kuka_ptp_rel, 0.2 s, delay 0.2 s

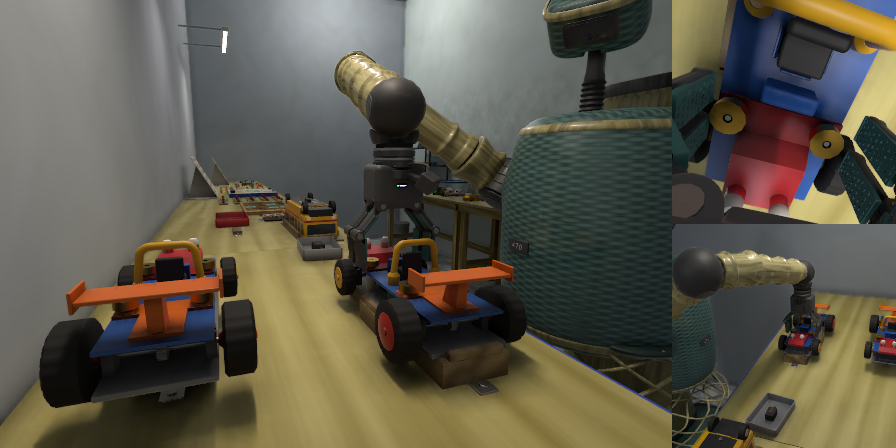R joints 126 13 71 111 -59 -71 -10, 555 149 89, 0 -1 -100, 99 10 0, 102. Torso joints 401. Camera 758 682 246, -20 -96 -18, -98 21 0

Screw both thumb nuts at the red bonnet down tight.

GRIP(101.1)
